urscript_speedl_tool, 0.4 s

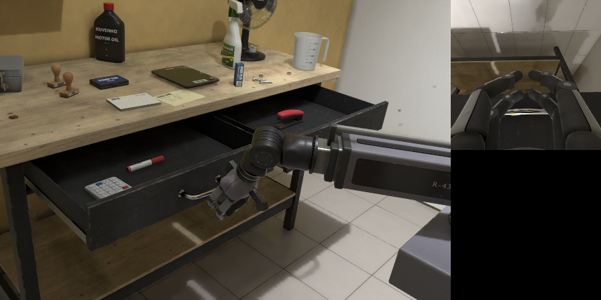R 45 617 924, -32 89 33, -71 0 -71, 7, tips 18 -12 146, 18 12 147, -18 12 147, -18 -12 146. Camera 645, 4 44 90, 100 -9 0

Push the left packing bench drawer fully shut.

speedl(in_tool([-0.004, 0.001, -0.005, 0.00, 0.00, 0.00]), a=5)
rq_move(239)
set_thumb([0.000, 0.000, 0.000])
set_index([0.000, 0.000, 0.000])
set_middle([0.000, 0.000, 0.000])
set_ring([0.000, 0.000, 0.000])
